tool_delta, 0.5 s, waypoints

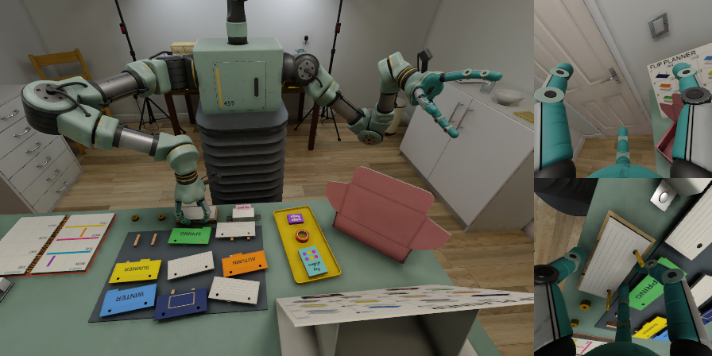R -223 602 526, 1 100 -6, 7 -7 -100, 65, tips 0 -66 147, 23 15 148, -23 15 149. L 441 233 533, 29 7 -96, -95 -7 -29, 142, tips 0 82 147, 71 -41 147, -71 -41 147. Base. Camera 627, 1 64 77, 100 -1 0

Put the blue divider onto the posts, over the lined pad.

R486535449500500498502t500501500i503500500m498500499 L500500500 B500500500
